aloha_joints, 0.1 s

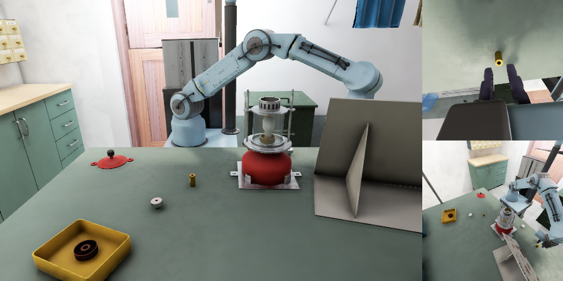R joints -60 48 -1 64 -22 79 36, 388 555 64, 0 1 -100, 0 -100 -1, 23. Torso joints 391. Base. Camera 1184 180 405, -92 -7 -39, -6 100 -3
[-1.044, 0.844, -0.016, 1.116, -0.378, 1.386, 0.631, 0.32, 0.391, 0.000, 0.000, 0.000]

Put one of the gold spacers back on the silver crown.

[-1.044, 0.844, -0.016, 1.118, -0.377, 1.382, 0.632, 0.32, 0.391, 0.000, 0.000, 0.000]
